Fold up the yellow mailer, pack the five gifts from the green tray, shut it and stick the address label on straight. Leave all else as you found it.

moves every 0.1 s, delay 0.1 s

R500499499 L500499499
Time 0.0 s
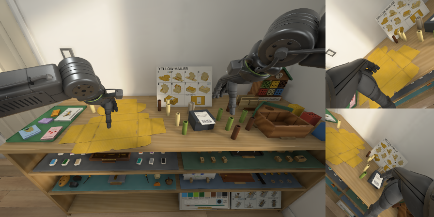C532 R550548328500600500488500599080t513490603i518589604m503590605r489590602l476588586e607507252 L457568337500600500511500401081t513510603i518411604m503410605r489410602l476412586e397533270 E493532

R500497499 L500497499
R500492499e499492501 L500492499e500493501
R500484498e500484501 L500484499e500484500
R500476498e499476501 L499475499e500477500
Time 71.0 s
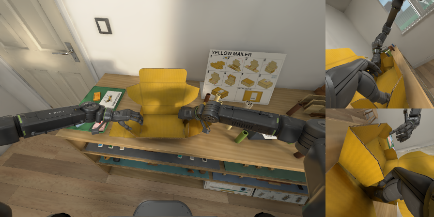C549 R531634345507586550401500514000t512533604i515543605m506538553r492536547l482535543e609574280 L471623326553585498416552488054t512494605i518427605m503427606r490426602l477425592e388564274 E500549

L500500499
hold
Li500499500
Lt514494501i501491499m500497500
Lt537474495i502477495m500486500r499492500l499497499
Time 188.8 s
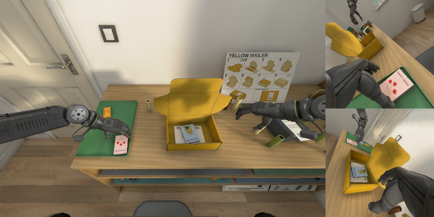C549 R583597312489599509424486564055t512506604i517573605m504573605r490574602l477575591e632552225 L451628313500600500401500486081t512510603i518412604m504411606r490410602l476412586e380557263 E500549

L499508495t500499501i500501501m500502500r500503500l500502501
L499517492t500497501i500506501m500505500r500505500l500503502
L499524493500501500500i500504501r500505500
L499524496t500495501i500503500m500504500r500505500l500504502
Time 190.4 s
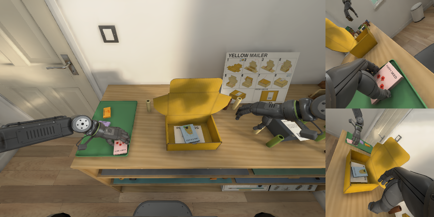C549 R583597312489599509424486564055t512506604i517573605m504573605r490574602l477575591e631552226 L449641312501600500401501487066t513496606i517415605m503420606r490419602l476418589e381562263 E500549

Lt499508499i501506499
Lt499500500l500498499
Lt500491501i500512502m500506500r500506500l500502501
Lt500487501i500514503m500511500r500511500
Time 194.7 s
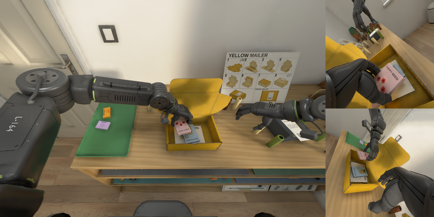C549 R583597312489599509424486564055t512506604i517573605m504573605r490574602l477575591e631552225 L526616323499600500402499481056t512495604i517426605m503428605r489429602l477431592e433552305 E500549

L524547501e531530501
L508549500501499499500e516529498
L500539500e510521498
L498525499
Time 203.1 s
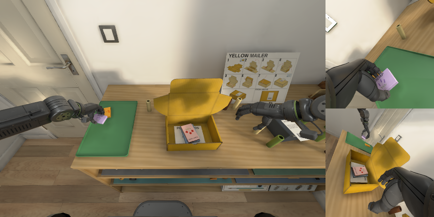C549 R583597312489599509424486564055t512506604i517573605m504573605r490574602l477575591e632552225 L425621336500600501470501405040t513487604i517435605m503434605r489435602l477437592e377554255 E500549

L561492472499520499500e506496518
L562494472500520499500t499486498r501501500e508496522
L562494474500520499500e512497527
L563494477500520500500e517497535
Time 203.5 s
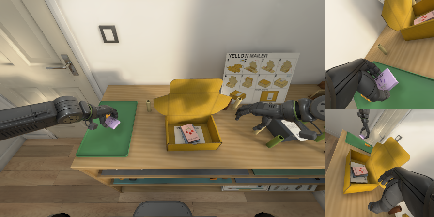C549 R583597312489599509424486564055t512506604i517573605m504573605r490574602l477575591e632552225 L448617325499600501445500416040t513487604i517435605m503434605r490434602l477437592e380552261 E500549

L565496484500520500500e523497543
L566498491500520500500e532496550
L567499497499520499500
L567499500499520499500
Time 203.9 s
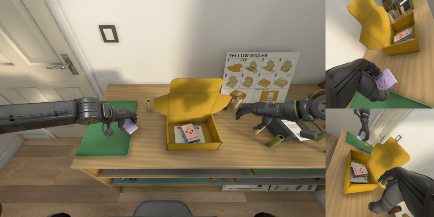C549 R583597312489599509424486564055t512506604i517573605m504573605r490574602l477575591e632552226 L468615320499600501429500430040t512487604i517435605m503434605r490434602l477437592e386551273 E500549

L567500501500520499500
L567499502500519499500
L567499502500517499500e555498540
L567499504501515499500e559499536
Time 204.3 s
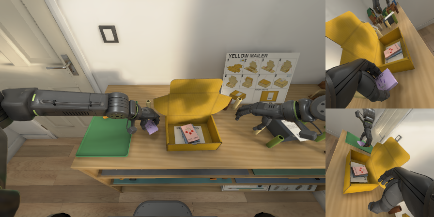C549 R583598312489599509424486564055t512506604i517573605m504573605r490574602l477575591e632552225 L492616321499600500414499449040t512487604i517435605m503434605r490434602l477437592e402551290 E500549

L567499505501514499500e561499531
L567499506501514499500
L565501505500514499500
L564505505500513499500
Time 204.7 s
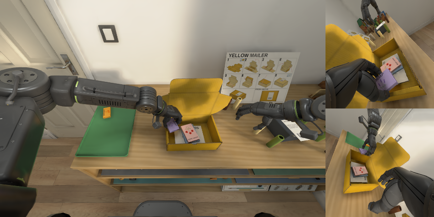C549 R583597312489599509424486564055t512506604i517573605m504573605r490574602l477575591e631552225 L519615323499600500405499468040t512487604i517435605m503434605r490434602l477437592e429550304 E500549

L553518504501511499500
L536538503501507499500e539528504
L517545502e526528501
L505539500501501499500
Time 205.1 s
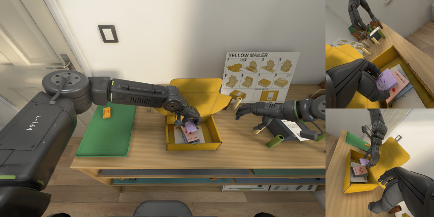C549 R583597312489599509424486564055t512506604i517573605m504573605r490574602l477575591e631552225 L536624324499600500402499480040t512487604i517435605m503434605r490434602l477437592e444558306 E500549

L500525500
L499515500
L499509499
Lt501486498r499501500
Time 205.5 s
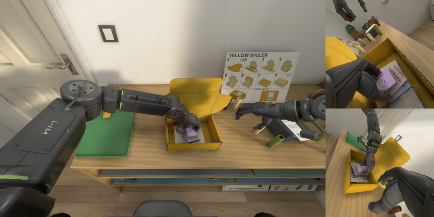C549 R583597312489599509424486564055t512506604i517573605m504573605r490574602l477575591e631552225 L537633324499600500402500481040t512487604i517435605m503434605r490434602l477437592e446563306 E500549

hold
hold
hold
hold
hold
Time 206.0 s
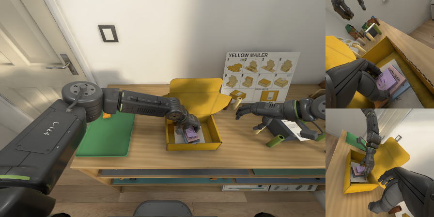C549 R583597312489599509424486564055t512506604i517573605m504573605r490574602l477575591e631552225 L537634324500600500402500480040t512487604i517435605m503434605r489434602l477437592e446563306 E500549

L498499499
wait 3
Lt501489498i500506499m500503499
Lt500496500i500502500m500501500
Lt500501500i500499500m500499500r500499500l500499500
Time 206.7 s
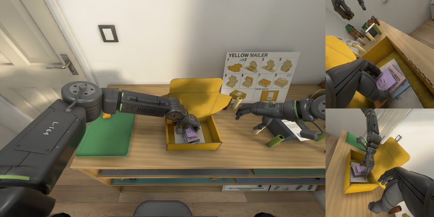C549 R583597312489599509424486564055t512506604i517573605m504573605r490574602l477575591e631552225 L537634324500600500402500480041t513488604i517434605m503434605r489434602l477437592e446563306 E500549

Lt500501500i500499500m500499500r500498500l500498500
Lt500502500i500498500m500498500r500497500l500497500
Lt500502500i500498500m500497500r500497500l500497500
Lt500506500i500495500m500494500r500494500l500493500
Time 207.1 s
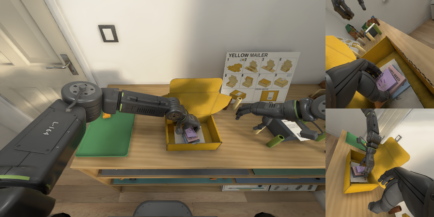C549 R583597312489599509424486564055t512506604i517573605m504573605r490574602l477575591e631552225 L537634324500600500402500480045t512490605i517432605m503432605r489432602l477435592e446563306 E500549

Lt500506500i500494500m500494500r500494500l500490500
hold
Lt500502500
L499498498l500498500
L499492498
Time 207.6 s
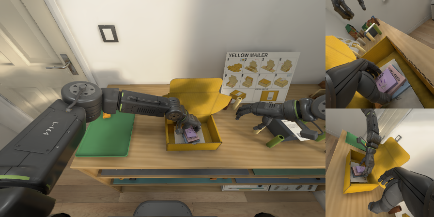C549 R583597312489599509424486564055t512506604i517573605m504573605r490574602l477575591e631552225 L537634324500600500402500480057t512496605i517426605m503426605r489425602l477425592e446563306 E500549

L498482499
L496464499
L489450497e484470501
L470455494e467469498
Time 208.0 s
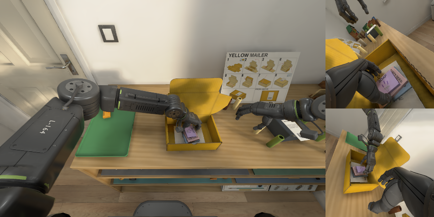C549 R583597312489599509424486564055t512506604i517573605m504573605r490574602l477575591e631552225 L536628324500600500402500480057t512496605i517426605m503426605r489425602l477425592e444560306 E500549

L450470492500499500500
L436486490
L430495490
L429499490499499500500e436496474
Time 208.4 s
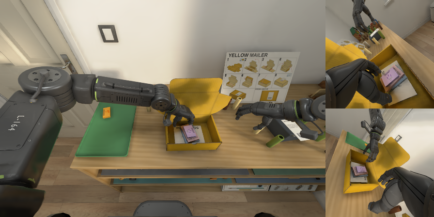C549 R583597312489599509424486564055t512506604i517573605m504573605r490574602l477575591e631552225 L519615322500600501402500479057t512496605i517426605m503426605r489425602l477425592e423551302 E500549

L429500491e438496469
L429500492e443498465
L428501495499499501500e446500461
L428501497e449502457
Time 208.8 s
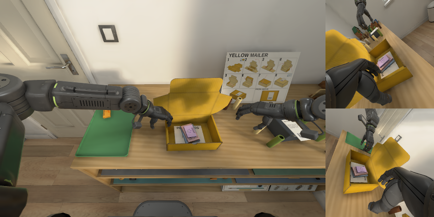C549 R583597312489599509424486564055t512506604i517573605m504573605r490574602l477575591e632552225 L494615320501600501402501478057t512496605i517426605m503426605r489425602l477425592e402550290 E500549

L428501501e456504456
L430501509e463507459
L433502519499499501500e473507467
L438502531e485505480
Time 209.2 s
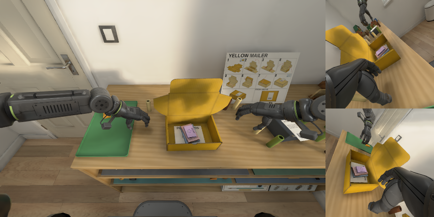C549 R583597312489599509424486564055t512506604i517573605m504573605r490574602l477575591e632552225 L473616321500600501403501478057t512496605i517426605m503426605r489425602l477425592e390551278 E500549

L443503540500499501500
L446503545
L447503547500499500500
L447503547
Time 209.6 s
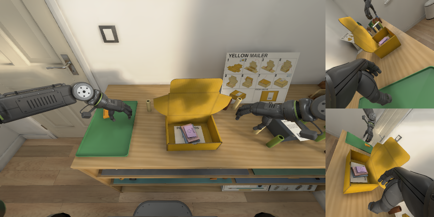C549 R583597312489599509424486564055t512506604i517573605m504573605r490574602l477575591e632552225 L450617336500600500403500477057t512496605i517426605m503426605r489425602l477425592e387554274 E500549

L447503547
L447503546501499501500
L449507545e525510527
L455521536e529515529
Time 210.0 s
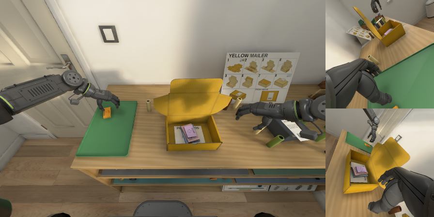C549 R583597312489599509424486564055t512506604i517573605m504573605r490574602l477575591e632552225 L431618353501600500403501476057t512496605i517426605m503426605r489425602l477425592e393558281 E500549

L463534525
L476531513
hold
hold
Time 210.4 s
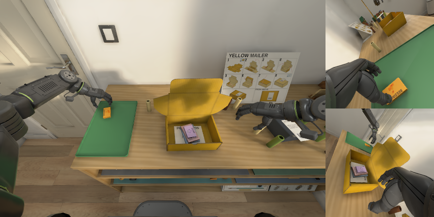C549 R583597312489599509424486564055t512506604i517573605m504573605r490574602l477575591e632552225 L420627361501600500403501475057t512496605i517426605m503426605r489425602l477425592e401564287 E500549

L500500499501499501500
hold
hold
L501512499t500498500i500501500m500501500r501502500l500500499
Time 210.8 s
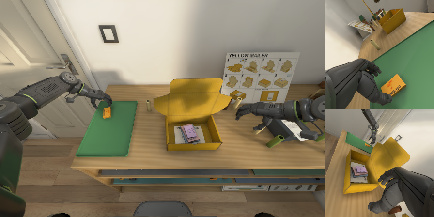C549 R583597312489599509424486564055t512506604i517573605m504573605r490574602l477575591e632552225 L419628362500600501403500475057t512496605i517426605m503426605r489425602l477425592e400564288 E500549

L502524499499499501500t500493500i500503500m500502500
L502530499t500498500i500501500
L500528499t500492500i500504500m500503500
L500522499t500502500i500499500m501500500l499496499
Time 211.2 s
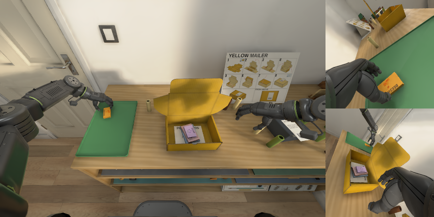C549 R583597312489599509424486564055t512506604i517573605m504573605r490574602l477575591e632552225 L420636362500600499403499474051t512492605i517428605m503428605r490427602l478428593e404569289 E500549

L500516499i500499500m500499500
L500509499m500499500
L500506498l500499500
Ll500501500
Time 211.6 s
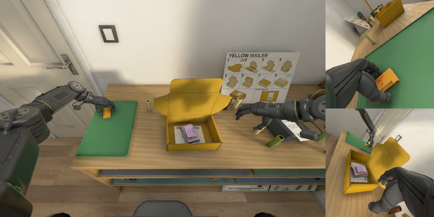C549 R583597312489599509424486564055t512506604i517573605m504573605r490574602l477575591e632552225 L420641362500600500404499474053t512493605i517428605m503428605r490427602l477425592e407572290 E500549

hold
hold
Lt500495500i500505500m500505500r500506500l500505500
Lt500489500i500511500m500511500r500511500l500510500
Lt500489500i500512500m500512500r500512500l500511500
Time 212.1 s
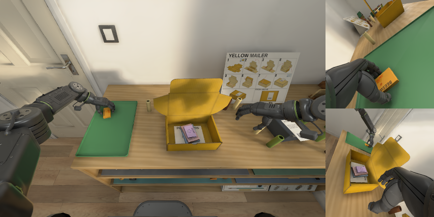C549 R583597312489599509424486564055t512506604i517573605m504573605r490574602l477575591e632552225 L420642362500600500404500474052t512493605i517428605m503428605r490428602l477427592e407573290 E500549

Lt500499500i500501500m501500500r500504500l500504500
Lt500494499i500502500m500499500r500501500l500502500
Lt501488497i500503499m500500499r500501500
Lt501487497i500506499m500503499
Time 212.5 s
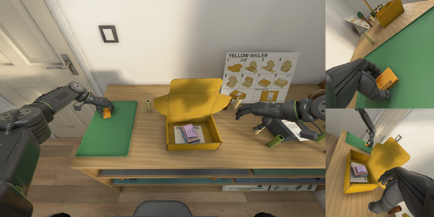C549 R583597312489599509424486564055t512506604i517573605m504573605r490574602l477575591e632552225 L420642362500600500404500474038t513486605i517435605m503434605r490436602l477436592e407573290 E500549

Lt500487498i500509499m500505500r500503499l500502500
Lt500489498m500505500l500503500
hold
Lt500488498
hold
L499498499
L499493499
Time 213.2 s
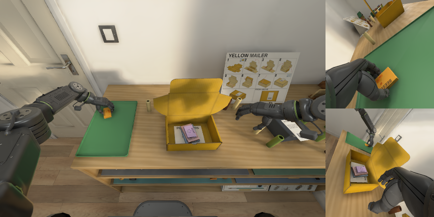C549 R583597312489599509424486564055t512506604i517573605m504573605r490574602l477575591e632552225 L420642362500600500403500474036t513484604i517436605m503436605r490437602l477439592e407572290 E500549

L499485499
L500475499
L501462495e481476492
L503449490e474467487
